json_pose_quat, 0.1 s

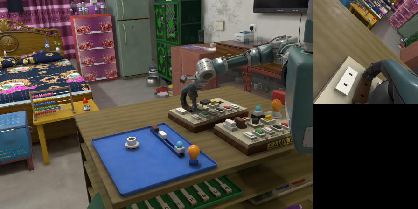R 475 -498 61, 0 -1 -100, 74 -67 1, 54, tips 15 12 124, 24 81 126, 6 81 125, -10 42 56, -22 41 51. Base. Camera 189 749 528, 32 -89 -33, -95 -32 -6
{"arm": {"position": [0.475, -0.498, 0.061], "rotation": [0.007, 0.915, 0.403, -0.002], "gripper": 0.054, "thumb": [0.015, 0.012, 0.124], "index": [0.024, 0.081, 0.126], "middle": [0.006, 0.081, 0.125], "ring": [-0.010, 0.042, 0.056], "little": [-0.022, 0.041, 0.051]}, "base": [0.000, 0.000, 0.000]}

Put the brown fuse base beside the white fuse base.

{"arm": {"position": [0.475, -0.498, 0.062], "gripper": 0.056, "thumb": [0.015, 0.011, 0.124], "index": [0.024, 0.082, 0.126], "middle": [0.006, 0.084, 0.125], "ring": [-0.010, 0.041, 0.056], "little": [-0.021, 0.041, 0.051]}}
